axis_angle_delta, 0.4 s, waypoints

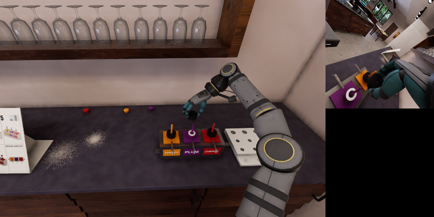R 501 9 241, -2 16 -99, -17 97 16, 38, tips 14 13 105, 17 64 105, 4 65 105. Base. Camera 25 155 661, 78 -3 -63, -4 -100 0

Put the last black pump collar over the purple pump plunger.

position: -1.2 -1.1 -2.6; rotation: 0.03 0.94 -0.34 0.6; gripper: 2.3; thumb: 0.0 1.4 -0.2; index: 0.0 -0.9 -0.1; middle: 0.0 -0.5 -0.1
base: 0.0 0.0 0.0
